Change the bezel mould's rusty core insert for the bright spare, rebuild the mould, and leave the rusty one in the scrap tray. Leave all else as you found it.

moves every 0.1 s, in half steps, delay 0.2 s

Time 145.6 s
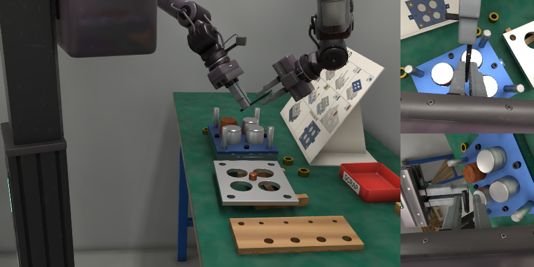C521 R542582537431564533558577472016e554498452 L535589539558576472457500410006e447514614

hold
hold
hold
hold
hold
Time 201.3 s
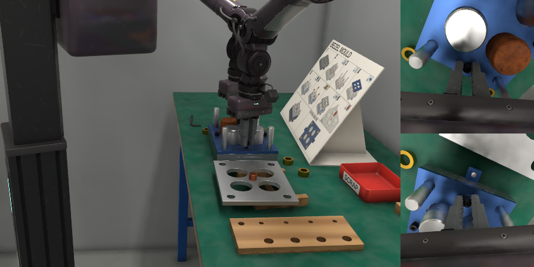C521 R534609521500600500415500447012e552501461 L530609561500600500415500448012e479502600

R498500499 L500500500
hold
hold
hold
R499496497 L498496499
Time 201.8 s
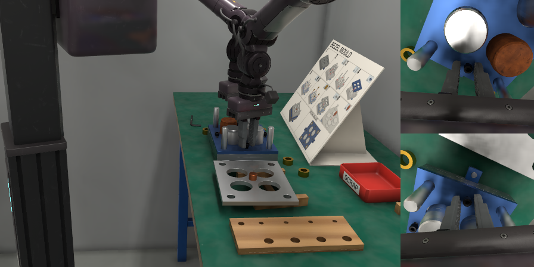C521 R534610521500600500415500447020e552501461 L530610561500600500415500448020e479503599

R499486497 L498484499
R498470499 L499468497
R498444499 L499444497
R501424498500500500540 L494424498500498500540
R513420499500492500540e502448484 L484420498500492500540
R528432500500482500540e498450488 L467432497502482501540
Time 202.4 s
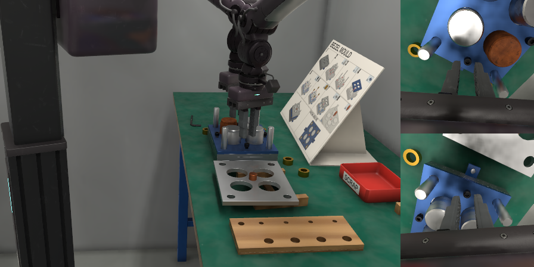C521 R534598521500600500415500447020e552495458 L530598561501600500415500447020e476497602

R551466501500468500540 L445468497502468501540
R568500502500458500540 L432500497500458500540
R558512502500464500535 L443512497499464502540e471506519
R536510502500478500500 L462510498499478502533e483504510
R515504500500490500500 L480504496500490500500
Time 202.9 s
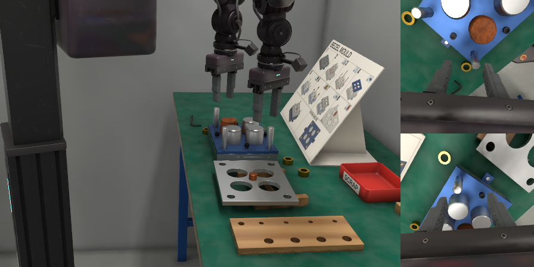C521 R548591522500600500433500426074e552488456 L517591560501600500433500426061e467495608

hold
R499498497
hold
hold
hold
R499510497 L498510499
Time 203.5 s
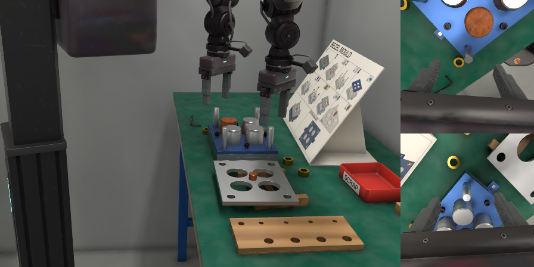C521 R550592522500600500437500423080e552487457 L515592560501600500436500423080e466496609

R499526497 L498526499
R497550497 L500550500
R499568497 L500566500
R499570497 L499568497
R498558499 L499560497
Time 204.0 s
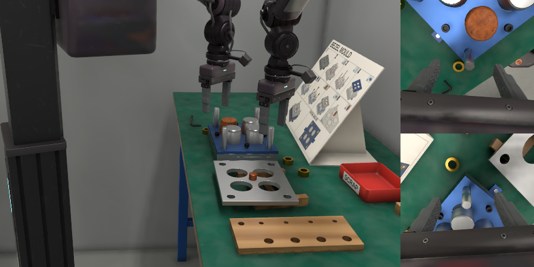C521 R550602522500600499436499423080e552494459 L515602560500600500436500423080e467501608

R497542497 L499544497e512518492
R496528499502498501489e497516512 L499526497500500500489
R491512505 L506510491499498497500
R488502513504498501500 L509502484497496497500
R485498516503498503500 L512500481498498495500
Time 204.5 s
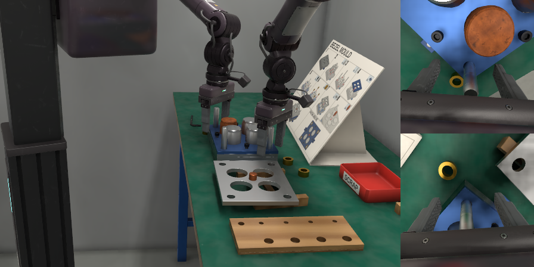C521 R549613522499600500437499422080e552500462 L515613560501600500437500422080e470506606

R481498516504496506500 L522498477496498494500
R477498521
L523496475
R477490521 L522490477
R477484521 L522482477
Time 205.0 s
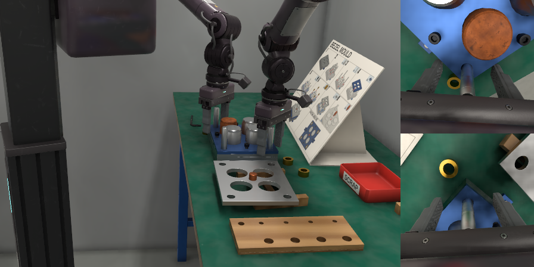C521 R549613523500600500438499422075e551500462 L515613559499600501438500422073e471507605

R477476521 L522474477
R475470520 L522468477494500489500
R475476520
hold
hold
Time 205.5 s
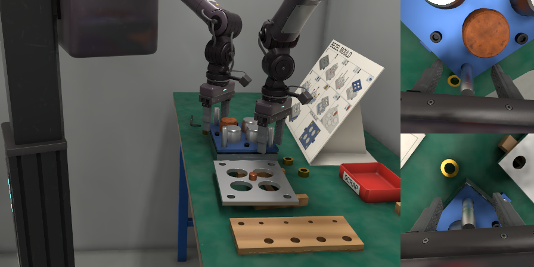C521 R549611523500600499438499422074e552499462 L515611559500600501438500422073e470506606

R476488523 L523484475
R476492523 L523490475
R476500523 L525498476
R476504523 L524500477
R476504523 L524500477
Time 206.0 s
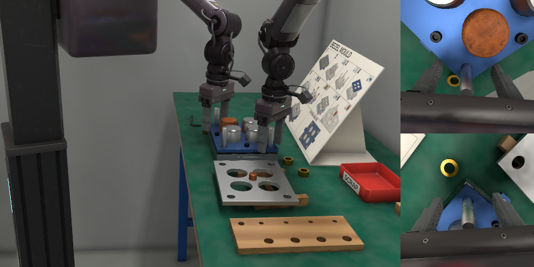C521 R549611523500600498438499422074e551499462 L515612559500600501438501421073e471506605

R477502521510498508510 L522498477493500491510
R481502514509500506509 L517498483494500493500
R489502506506500502500 L510498491495502496500
R496502499504502501500 L503498499497504497500
R501496492502502501500 L491494512500502500500
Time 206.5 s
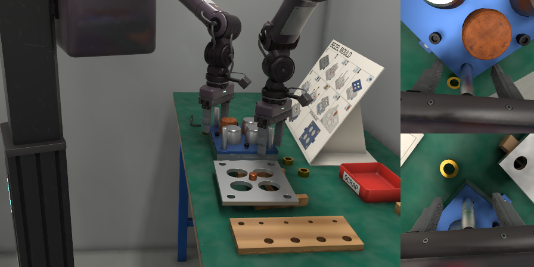C521 R549612523500600499438499422073e551500462 L516613559500600500438500422083e471507605

R504480489 L489480511
R500460494e504474489 L495460502
R499434497e503456488 L499432497e496462505
R500412500500498500460 L498410495500498500460
R498408510501488503460 L499410487501488498460
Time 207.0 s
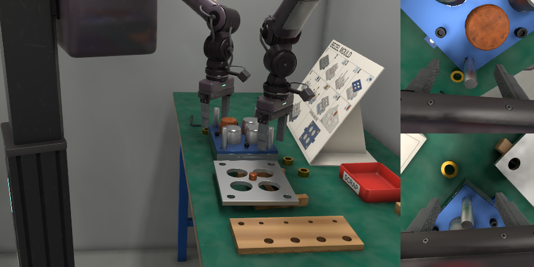C521 R550604522500600500437499422083e552494459 L515604560500600500437500422083e468502607

R495422524500472504460 L500424472500474496460e503456497
R497454546501450507468 L502452451499450493500e524468484
R496484563502432512500 L503482434499432491460e537496478
R494500569502426512500 L503500428497424490460e543518474
R495508567504430510500 L505510433496428490500e543524472
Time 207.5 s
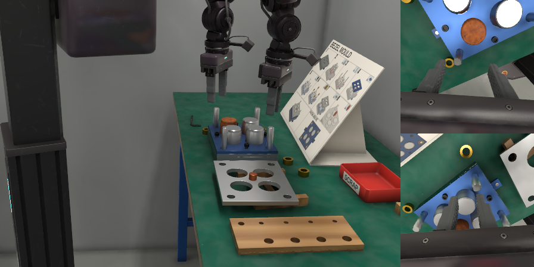C521 R549589531494600499469498405023e549485465 L515588551506600501468502405049e470494606

R494538547505448509500e483504543 L502540451495448491500e533536477
R496568526504468506500e481544548 L499568470496468494500e521550480
R498580510499484502500 L498580484499484497500e512556487
R497576501500496500500 L500574494e503554493
R499556497 L498558499
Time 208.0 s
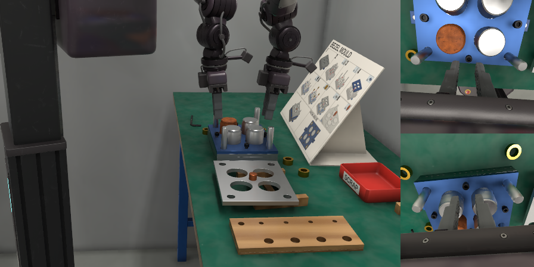C521 R549601543488599498511499401023e543492481 L516601539512599501510500400024e478504600

R500536496 L498536499
R497516497 L499516497
Re498514499
hold
hold
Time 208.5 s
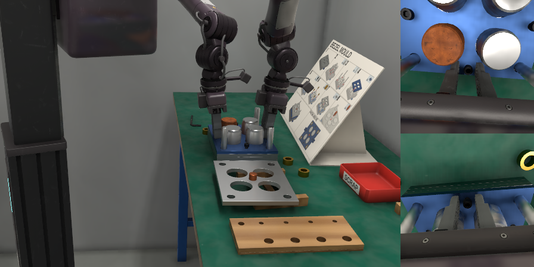C521 R549610543488599498510500401023e543499482 L516610539512599501510500400024e478510599

hold
hold
R501496496500536500492 L494496498500548500492
R506494496500572500500 L490494498500594500500
R504496495500584500500 L494496500501610498500e494466510
R500498494500580500500 L497498501501604498500
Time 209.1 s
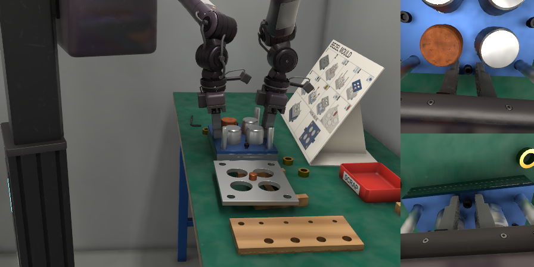C521 R549610543488599501492500400023e545501478 L515610540512599498486500401024e477508601

R498500495500550500500 L500498500500566500500
R499498497500518500485 L501498498500524500483
R498498499
L498498499
hold
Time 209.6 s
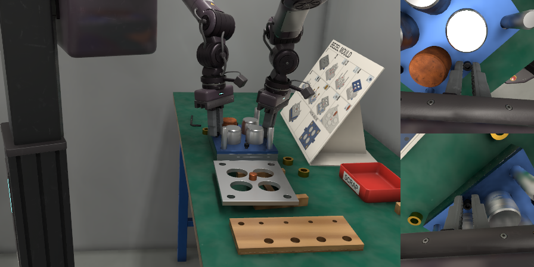C521 R550610542489599506447500415012e547505473 L515610540509599492432500427012e476504601

R499498497500492500500 L498498499500492500500
R498498499500458500500 L499500497500460500500
R499498502500422500500 L497500497500424500500e502520494
R497498501500406500500 L497498497500406500500
R497496501501404498500 L498496495500404500500
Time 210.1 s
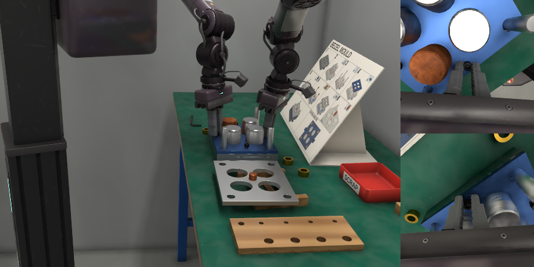C521 R550610542488599504467500406012e545502477 L515610540511599494448500414012e476506601

R497494501502404501500e476492538 L498494495500402500500e513524484
R498492499502410501500e483504527 L500492496500408500500
R499494497500444500500e485508516 L500494496500444500500
R499496497
hold
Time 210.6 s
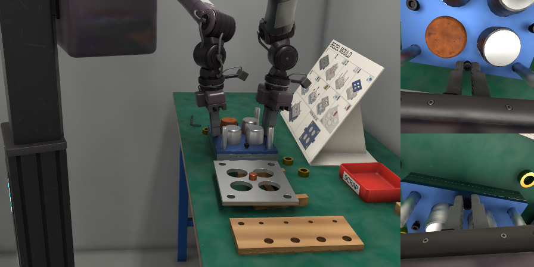C521 R550609543489599494550500413012e541500485 L514609539512599503531500405012e479511598

L498500499500500500500
hold
R499502497 L499502497
R499504497500500500510 L499504497502500501510
R499504497500500500508 L499504497502500501508
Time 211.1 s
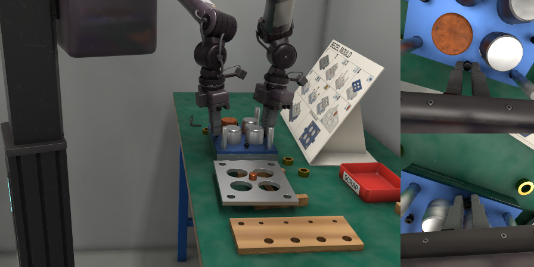C521 R550609543490599493552500415012e540500485 L514609539512599504534499406012e479512598

L498500499500500500500
hold
R497498497
hold
R499496497 L499498497
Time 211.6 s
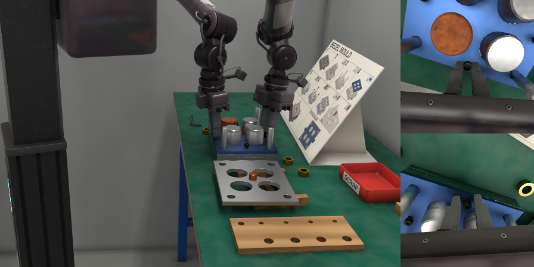C521 R550610543490599493552500415020e540501485 L514610539512599504534500406020e479512598

R499484497 L499488497
R499468497 L499472497
R499440497 L499448497
R497418497500502500540 L499428497500500500540
R497416492501508498540 L497420501500504500540e497452507
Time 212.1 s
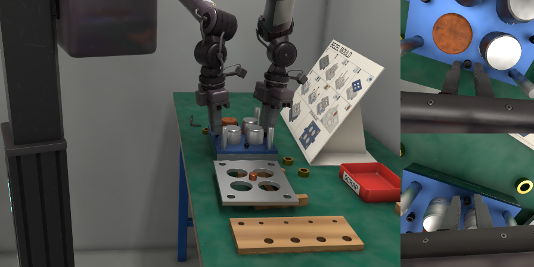C521 R550605543490599493552500415020e541496484 L514605539511599504534500406020e479509599

R498430484501520498540 L498424506501512503540e493452512
R500462472499542497540 L500452517500528504540e488450514
R500494461498560495540 L500486532502546505540e481458516
R499508454499572493531 L500502543501562507540e473476519
R500508451499576491500 L500506548501568509537e468488522
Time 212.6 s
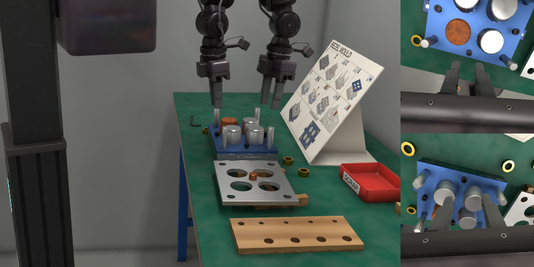C521 R550589539491599495531499405056e547489473 L514589542510599503519501402036e475497602

R499508450499578491500 L497508551501572509500e472492517
R498508452499578491500 L496508548501570507500e478486513
R500504457499570491500 L498506542502562505500e487490506
R499506461500558494500 L497506533502550505500e492492503
R500504472500540496500 L497502525502534505500e497498501
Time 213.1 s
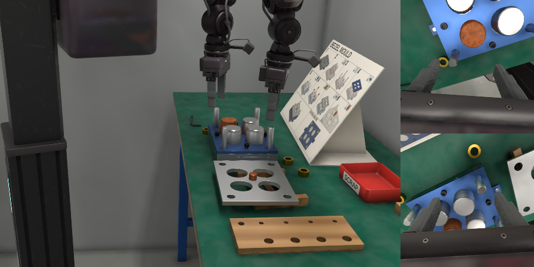C521 R550591527497600500461499408080e553493458 L515591555503600500457501410081e468493607

R500500483499526497500 L498500514501522503500e500496500
Le503498499
hold
R498500499500500500500
hold
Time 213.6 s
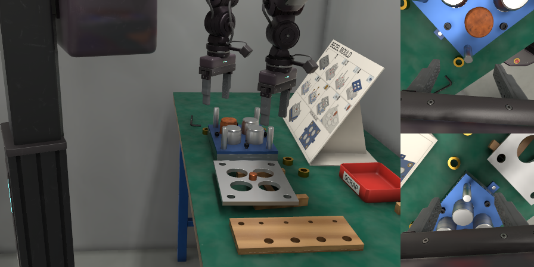C521 R550592522500600500437500422080e553494454 L514592560500600500437500423081e467492608

R499500497 L499500497
R497510497 L499510497
R497524497 L498524499
R498548499 L498548499
R498566499 L500568500
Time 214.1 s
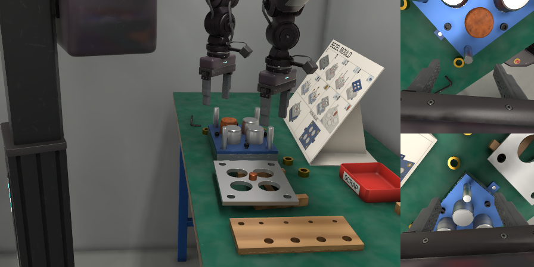C521 R550594522500600499437500422080e553496454 L514593560500600500437500422081e468493608

R499570497 L501568498
R499560497 L499558497
R498542499 L496542499
R496528499502500501489 L499528497500500500489
R491512505e497504512 L506512491499500497500
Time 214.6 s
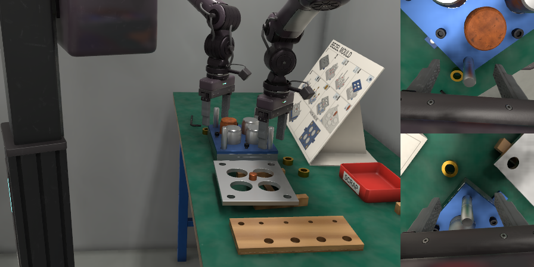C521 R550610522500600499437499422080e552505457 L515610560500600500437500422081e470503606

R487502510503498503500 L511502483498498495500e509502495
R484496517505496504500 L514498482498498495500e511496494
R477498521506496507500 L520496476496498494500
R476496523 L523496475
hold
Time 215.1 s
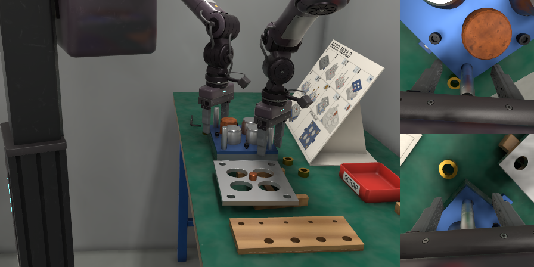C521 R549613522500600500437500422074e552506459 L515613559501600500437500422073e472503605

R476490523 L523490475
R476482523 L523482475
R476474523 L523474475
R474470522 L522468477
R474476522 L522472477
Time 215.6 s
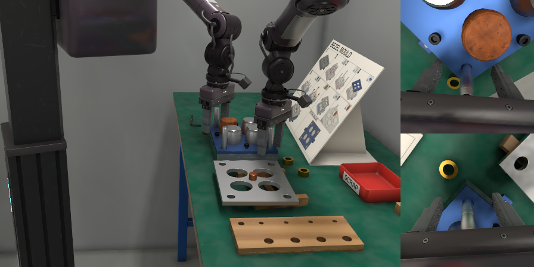C521 R550612522500600499438499422074e552505459 L515612559499600501438500421074e472503604

R474484522
hold
hold
R474478522 L522474477
R474462522 L522460477
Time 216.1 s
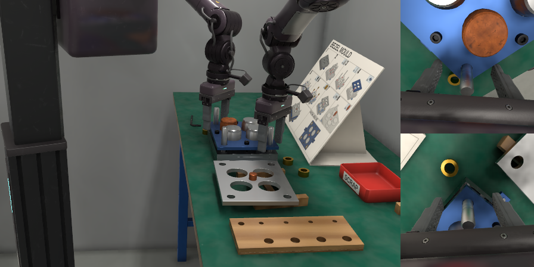C521 R549610522500600499437499422074e552504459 L515610559499600501438500422074e472502605

R476444523 L523442475
R476432523 L523428475
R476424523 L522420477
R476426523 L522422477e489460506
R476440523 L522436477
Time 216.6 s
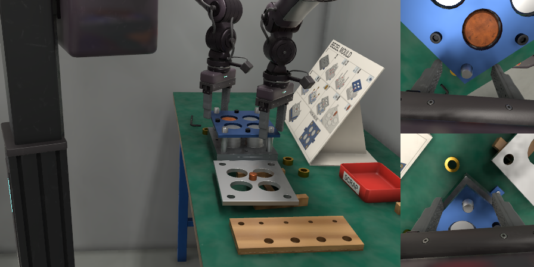C521 R549598522500600499438499422074e553498456 L515598559499600501438500421074e470496606

R476456523 L522454477
R476472523 L522470477
hold
hold
hold
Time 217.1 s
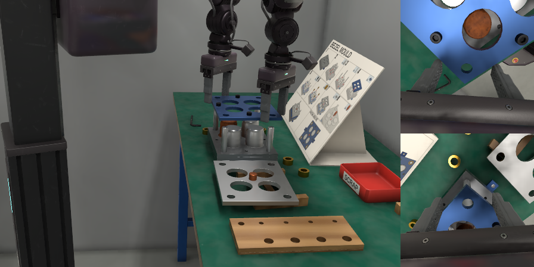C521 R550590522500600499438499422074e553494455 L515590559499600501438500421074e468492607

hold
B500501500
B503507500
B508518500
B514530500
B518540500
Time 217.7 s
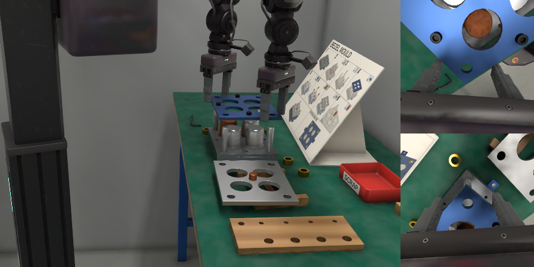C521 R549590525500600499438499422074e553494458 L515590561499600501438500421074e468492610

B522548500
B524553500
B526557499
B526557499
B525555499
